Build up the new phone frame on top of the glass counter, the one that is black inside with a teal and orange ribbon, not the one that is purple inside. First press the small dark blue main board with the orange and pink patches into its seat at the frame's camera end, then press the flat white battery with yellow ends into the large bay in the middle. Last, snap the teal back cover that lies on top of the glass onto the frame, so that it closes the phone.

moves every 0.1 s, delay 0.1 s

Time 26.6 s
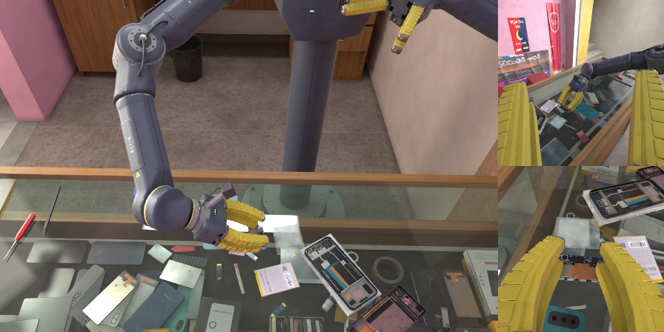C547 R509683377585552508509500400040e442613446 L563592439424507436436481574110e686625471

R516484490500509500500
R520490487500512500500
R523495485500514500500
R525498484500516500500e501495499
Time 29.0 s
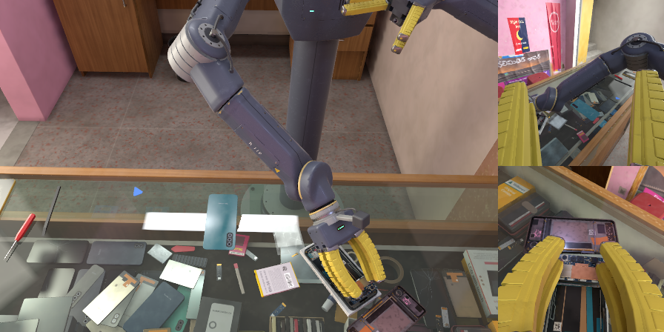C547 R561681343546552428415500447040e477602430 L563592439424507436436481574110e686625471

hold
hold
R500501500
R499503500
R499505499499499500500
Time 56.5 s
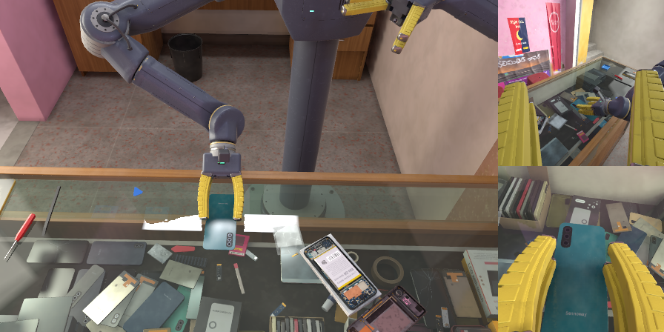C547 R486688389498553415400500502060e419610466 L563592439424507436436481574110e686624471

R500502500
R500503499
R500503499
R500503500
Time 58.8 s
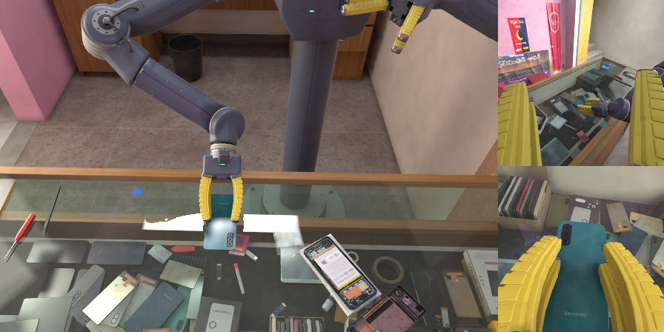C547 R486690389498552415400500502048e420612466 L563592439424507436436481574110e686624471

hold
R500500500501500500508
hold
R500498500
R500496500
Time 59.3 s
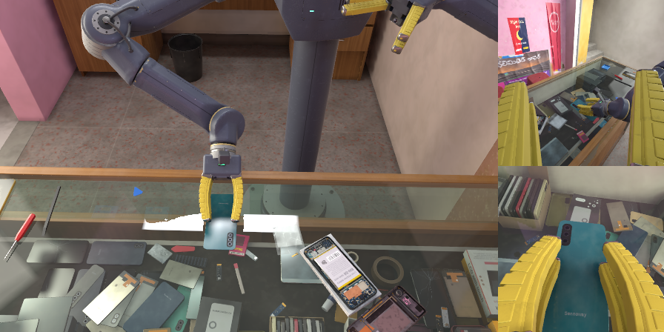C547 R486690390498553415400500502048e419611466 L563592439424507436436481574110e686624471

R500494499
R500493499
R501489499
R502484499
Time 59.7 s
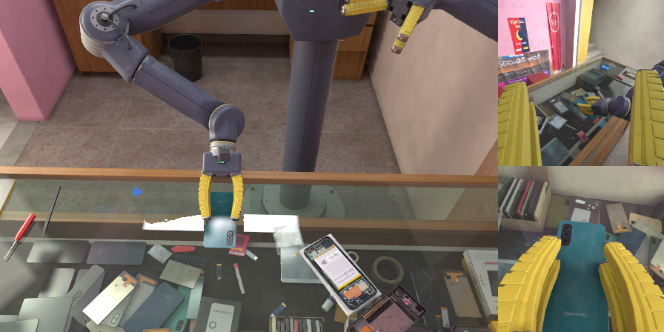C547 R486687389498553415400500502048e419610466 L563592439424507436436481574110e686624471

R508481498500498500500
R515481495500496500500
R524484491500493500500
R531488489500491500500
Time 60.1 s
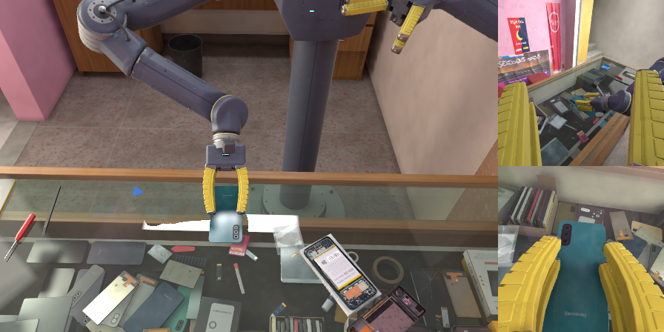C547 R493678387503553415400500496048e420606465 L563592439424507436436481574110e686624471

R538492487499489500500e518492481
R543495484499488500500
R546498484500487500500
R546499484500487500500
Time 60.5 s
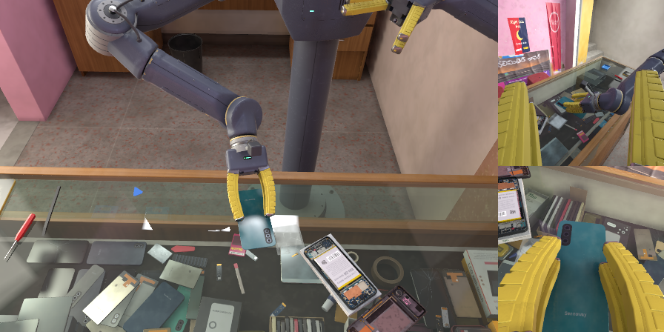C547 R508676381516552416402500481048e426604458 L563592439424507436436481574110e686624471

R545499485500486500500
R544499485500487500500
R540499486500488500500
R537500488500489500500e524494484
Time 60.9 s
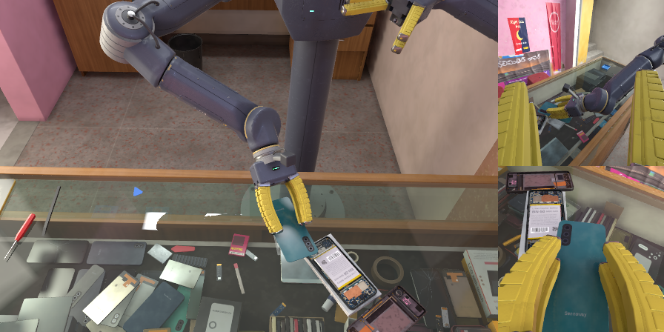C547 R528676374532553421407499462048e437602449 L563592439424507436436481574110e686624471

R531501490500491499500
R526503491500492499500
R520506493501494500500
R515507495500496500500
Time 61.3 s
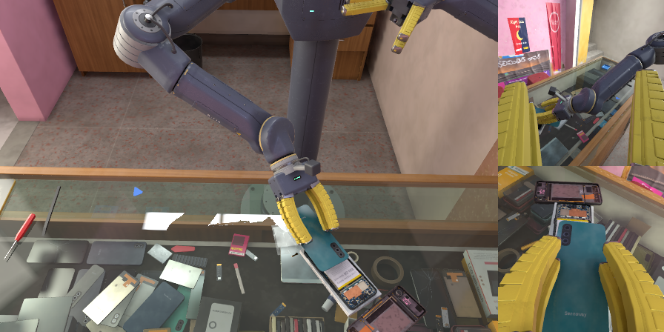C547 R541677370542552426413500450048e447601443 L563592439424507436436481574110e686624471

R509507497500498500500
R503506499500499500500
hold
R500501500
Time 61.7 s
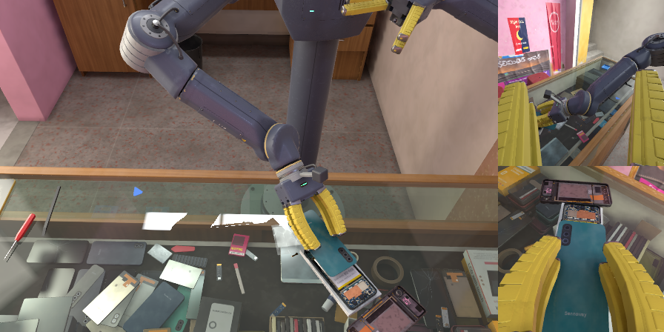C547 R544679369544553427415500448048e450603441 L563592439424507436436481574110e686624471

hold
hold
R501501498
R503501496
R505502493
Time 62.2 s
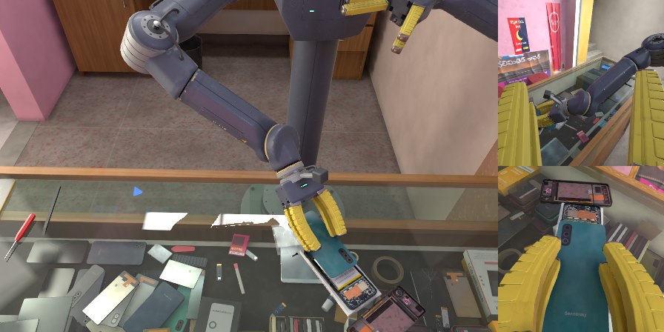C547 R544680368544553427415500448048e450603441 L563592439424507436436481574110e686624471

R506503490
R508504486
R510505484500499500500
R511505483
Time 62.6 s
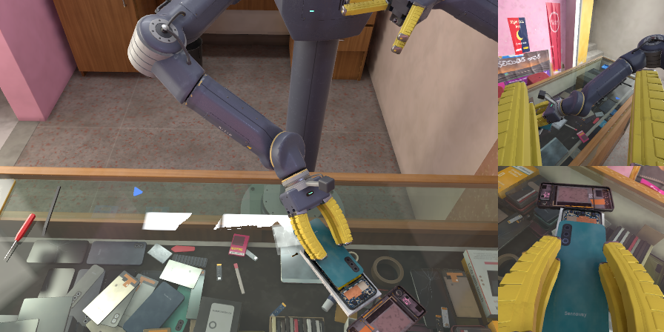C547 R548682362545553428415500447048e456605438 L563592439424507436436481574110e686624471

R510505484
R509504486
R507504489
R505503492
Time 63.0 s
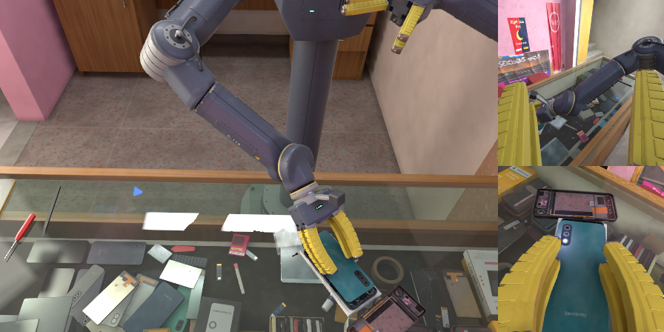C547 R552683356545553428415500447048e461606436 L563592439424507436436481574110e686624471

R503501495
R502500497
R500500499
hold
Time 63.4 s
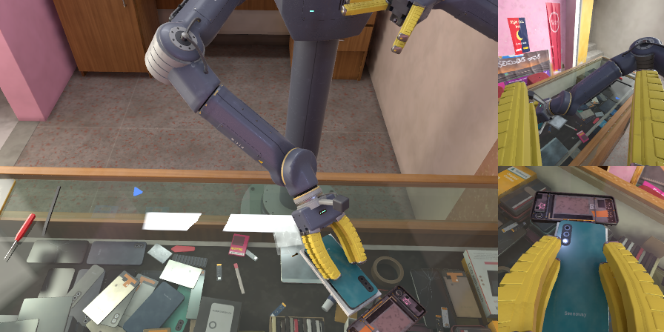C547 R553684354545553428415500447048e464607435 L563592439424507436436481574110e686624471

hold
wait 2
R500501500499499500500
hold
R500502500
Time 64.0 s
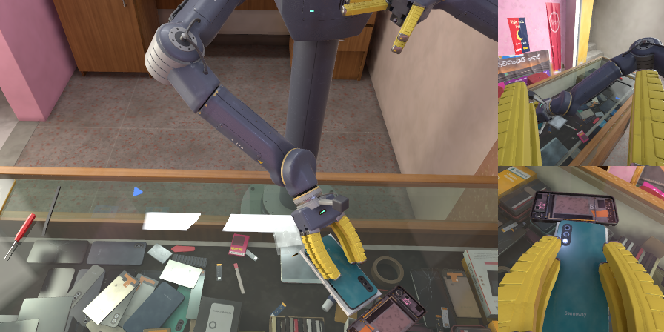C547 R553684354545552428415500447048e464607435 L563592439424507436436481574110e686624471

R500503500
R500504500
R500505500
R500500500
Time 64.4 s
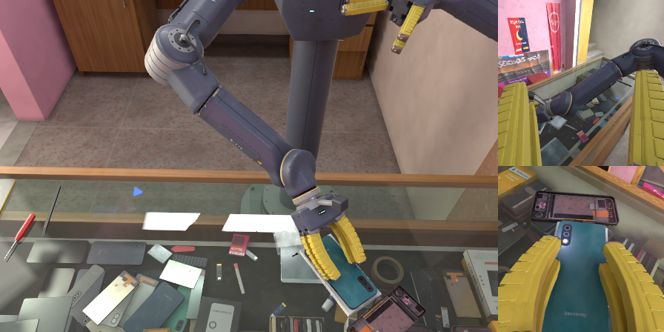C547 R553684354546552428416500446048e463608435 L563592439424507436436481574110e686624471

hold
hold
hold
hold
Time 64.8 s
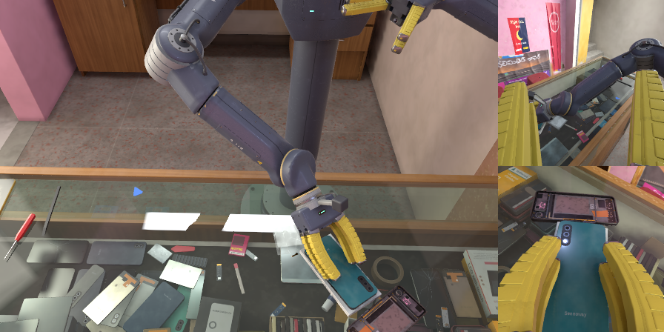C547 R553684354546552428416500446048e463607435 L563592439424507436436481574110e686624471

hold
R500503500
R500506500
R500509500
R500511500
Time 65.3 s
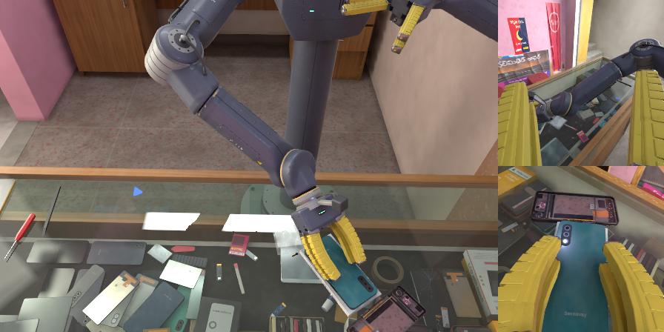C547 R553684354546552428416499446048e463608435 L563592439424507436436481574110e686624471

R499514500
R499516500
hold
hold
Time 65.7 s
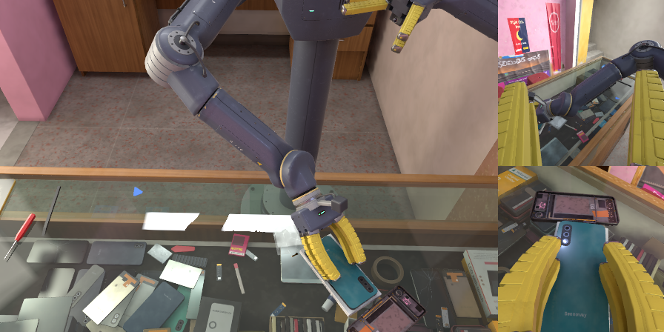C547 R553685354546551427416500446049e463609435 L563592439424507436436481574110e686624471

R499511500
R499507500
R499503500
R500500500501500501510
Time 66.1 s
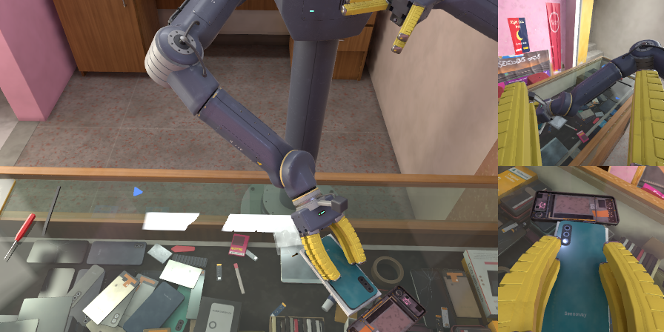C547 R553685354546552428416500446049e463609435 L563592439424507436436481574110e686624471

R500499500501500501506
R500499500500500500500
hold
hold
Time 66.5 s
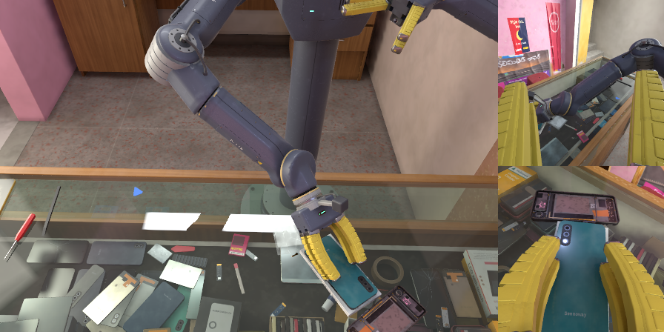C547 R553685354546552428416500446055e464608435 L563592439424507436436481574110e686624471

R500499500
R500499500500500500534
R500496500
R500491501
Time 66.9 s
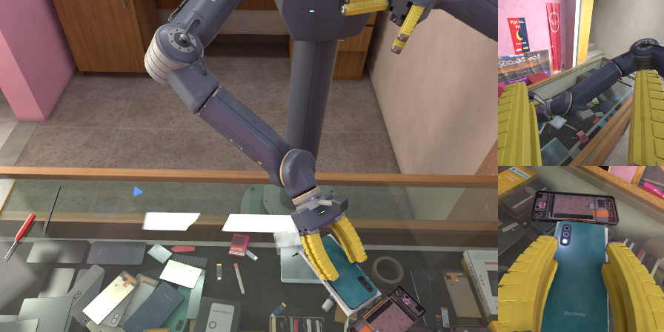C547 R553684354546552428416500446056e463607435 L563592439424507436436481574110e686624471

R498485504
R495480507
R491476513
R487473519
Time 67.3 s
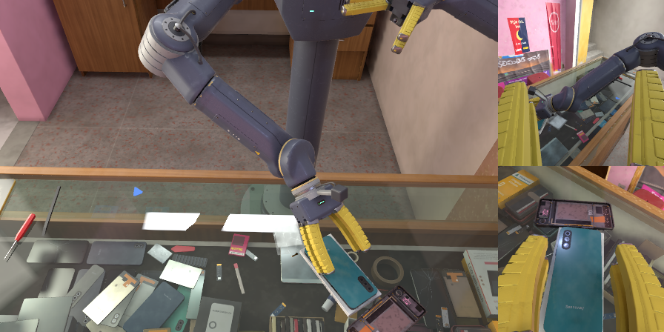C547 R551675358546552428416500446089e459600436 L563592439424507436436481574110e686624471

R485471524
R483470527
R483472527
R484475525
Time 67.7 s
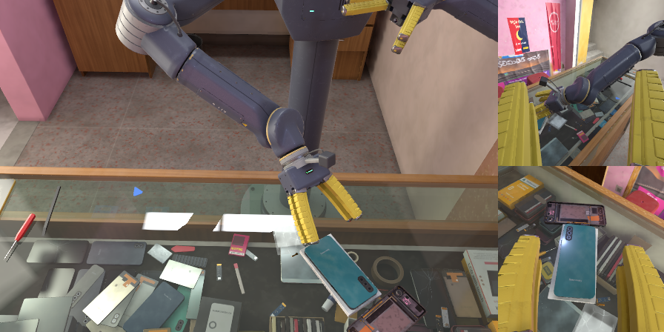C547 R545664368546552428416500446090e451592441 L563592439424507436436481574110e686624471

R487480521
R489485517
R493489512
R495493507
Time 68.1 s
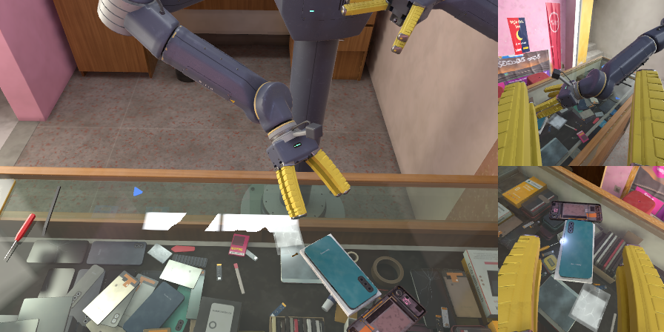C547 R539655377546552428416500446090e441584448 L563592439424507436436481574110e686625471

R498496503
hold
hold
hold
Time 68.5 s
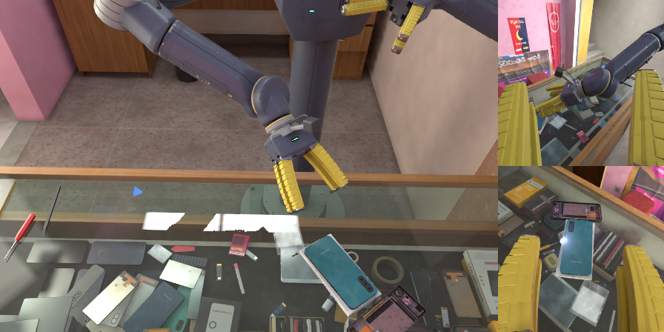C547 R538654378546552428416500446090e440583449 L563592439424507436436481574110e686624471

hold
hold
hold
hold
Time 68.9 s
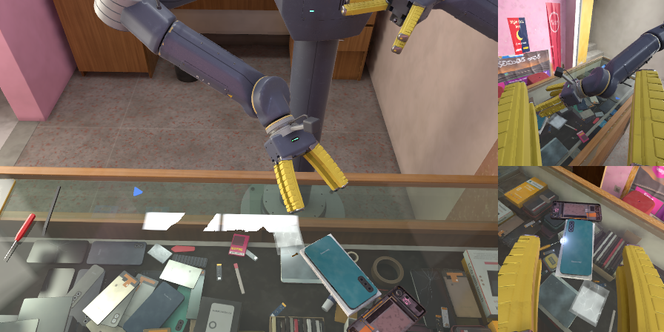C547 R538654378546552428416500446090e440583449 L563592439424507436436481574110e686624471

hold
hold
hold
hold
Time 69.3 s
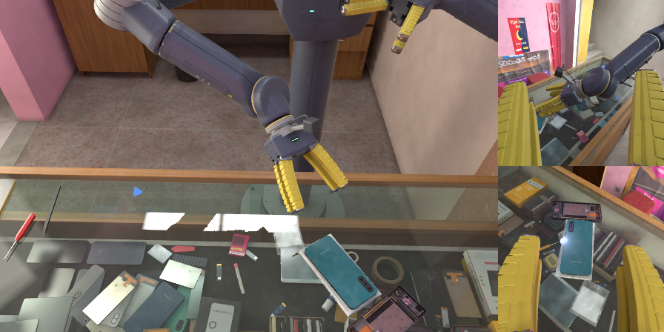C547 R538654378546552428416500446090e440583449 L563592439424507436436481574110e686624471

done
